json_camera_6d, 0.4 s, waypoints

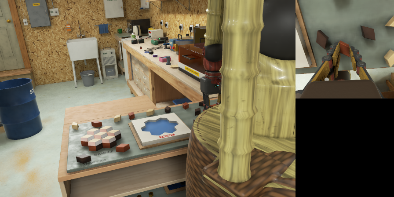R 264 84 999, 7 93 36, 97 -14 17, 25. Base. Camera 499, -7 -93 -35
{"arm": {"position": [0.264, 0.084, 0.999], "rotation": [-0.213, -0.334, 0.918, 0.974, -0.143, 0.174], "gripper": 0.025}, "base": [0.000, 0.000, 0.000]}

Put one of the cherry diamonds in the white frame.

{"arm": {"position": [0.260, 0.063, 0.991], "rotation": [-0.218, -0.332, 0.918, 0.973, -0.144, 0.179], "gripper": 0.015}, "base": [0.000, 0.000, 0.000]}
